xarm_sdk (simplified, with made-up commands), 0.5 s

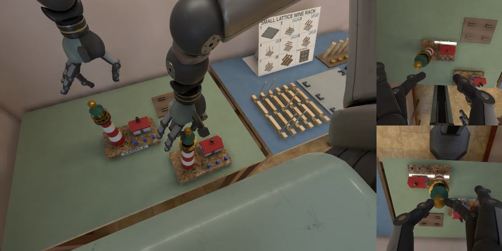R 365 -118 1097, 0 0 -100, -13 99 0, 18, tips 0 -19 144, 23 78 145, 0 17 146, -23 81 144. L 584 75 1165, 0 1 -100, 0 -100 -1, 55, tips 0 37 145, 23 -102 129, 0 -36 147, -23 -103 129. Base. Head -21 57. Camera 120 -26 1530, 50 -19 -84, -36 -93 0
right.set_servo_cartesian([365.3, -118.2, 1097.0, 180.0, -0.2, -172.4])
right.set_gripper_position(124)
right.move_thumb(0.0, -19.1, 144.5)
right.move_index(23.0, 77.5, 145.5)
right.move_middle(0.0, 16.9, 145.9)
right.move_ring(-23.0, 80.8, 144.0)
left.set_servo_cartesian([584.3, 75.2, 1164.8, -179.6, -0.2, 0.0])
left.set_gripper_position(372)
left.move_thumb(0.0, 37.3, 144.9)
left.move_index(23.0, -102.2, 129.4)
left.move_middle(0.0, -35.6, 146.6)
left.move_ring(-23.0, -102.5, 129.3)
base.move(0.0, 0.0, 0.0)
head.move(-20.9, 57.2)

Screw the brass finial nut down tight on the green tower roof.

right.set_servo_cartesian([367.0, -118.5, 1097.3, 180.1, 0.0, -237.8])
right.set_gripper_position(26)
right.move_thumb(0.0, -7.2, 140.1)
right.move_index(23.0, 77.8, 145.3)
right.move_middle(0.0, -0.9, 138.2)
right.move_ring(-23.0, 80.1, 144.4)
left.set_servo_cartesian([584.4, 75.4, 1164.6, -179.6, -0.2, 0.0])
left.set_gripper_position(377)
left.move_thumb(0.0, 38.2, 144.9)
left.move_index(23.0, -102.1, 129.5)
left.move_middle(0.0, -35.9, 146.7)
left.move_ring(-23.0, -101.8, 129.8)
base.move(0.1, 0.0, 0.0)
